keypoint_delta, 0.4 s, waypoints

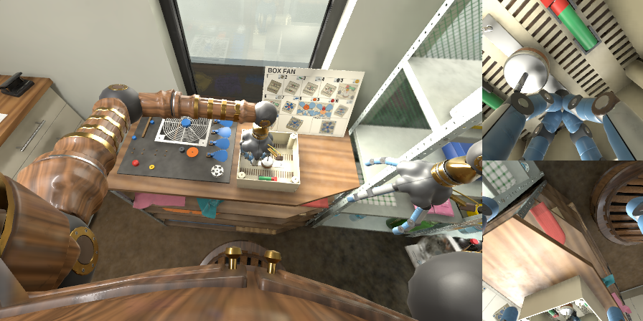R 448 608 222, -14 99 10, -98 -12 -16, 195, tips 0 -110 179, 109 0 179, 0 109 179, -109 0 179. L 54 769 450, -7 100 1, -4 1 -100, 6, tips 0 13 179, 13 0 179, 0 -13 179, -12 0 179. Base. Head 6 60. Camera 820, 0 87 49, 100 0 0

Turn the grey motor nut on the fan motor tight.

R500500500500499500500500500t500500500i500500500m500500500r500500500 L500501500516500510484498489t500499499i499500499m500501500r501500499 B500500500 E499500
